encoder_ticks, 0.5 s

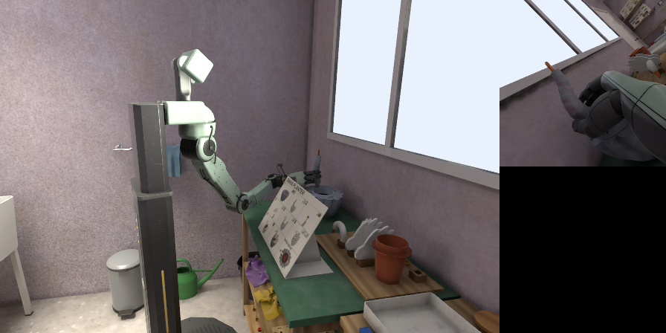R joints -27 33 68 -98 -72 160, 812 114 208, 98 -19 3, -19 -94 27, 34, tips 20 28 148, 31 81 149, 7 82 149, -14 52 68. Torso joints 552. Base. Camera -260 -1094 637, 45 86 -24, 88 -47 0
1742,2418,2825,934,1225,3869,34,20,28,148,31,81,149,7,82,149,-14,52,68,552,0,0,2048

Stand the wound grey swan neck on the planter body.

1742,2414,2812,931,1223,3880,19,22,58,139,30,67,145,7,68,144,-14,52,68,552,0,0,2048
